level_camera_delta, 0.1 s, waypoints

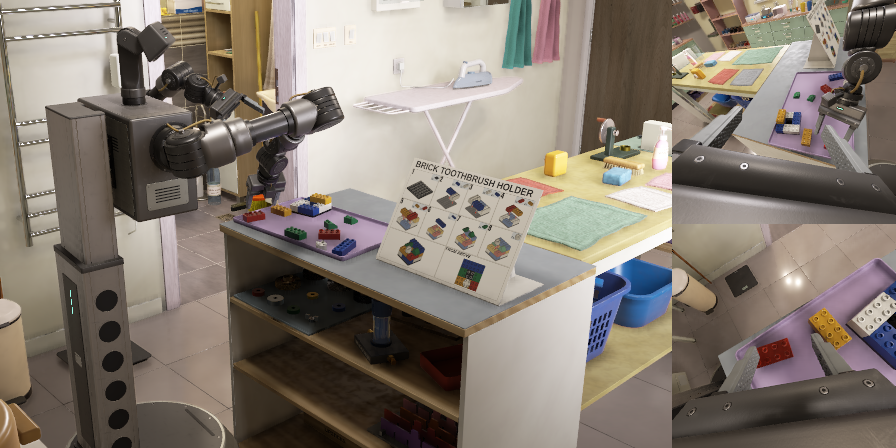R -235 813 2491, -22 82 53, 92 -1 39, 73. L -273 579 2614, 84 44 -30, -49 42 -76, 110. Base. Camera 870, 0 33 94, 100 0 0

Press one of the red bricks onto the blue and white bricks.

R486502494500491500500 L500500500500502500500 B500500500
